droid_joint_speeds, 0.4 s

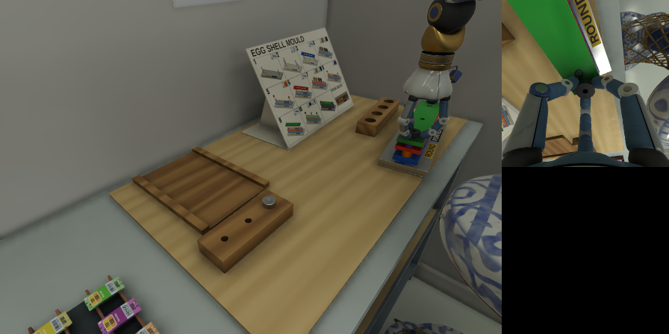R joints 14 15 -14 132 6 34 -164, 355 -146 108, 0 0 -100, -66 75 0, 25, tips 0 -20 147, 18 10 146, -18 11 146. Torso joints 550. Base. Camera 203 545 425, 60 -58 -55, -72 -69 -5

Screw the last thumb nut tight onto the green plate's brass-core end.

[-0.31, 0.02, -0.34, 0.00, 0.14, 0.01, 1.81, 0.93, 0.000, 0.000, 0.000, 0.000, 0.000, 0.000, 0.000, 0.000, 0.000, 0.000, 0.000, 0.000, 0.000]
